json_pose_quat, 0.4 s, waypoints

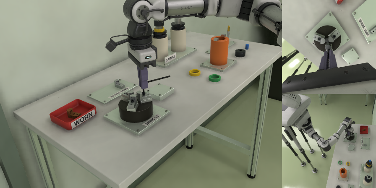R 652 209 110, 1 0 -100, 98 -18 1, 4. Base. Camera -34 590 503, 77 -42 -48, -51 -86 -8
{"arm": {"position": [0.652, 0.209, 0.110], "rotation": [0.003, 0.767, 0.642, 0.004], "gripper": 0.004}, "base": [0.000, 0.000, 0.000]}

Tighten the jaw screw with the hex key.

{"arm": {"position": [0.651, 0.209, 0.107], "rotation": [0.004, 0.769, 0.639, 0.004], "gripper": 0.000}}
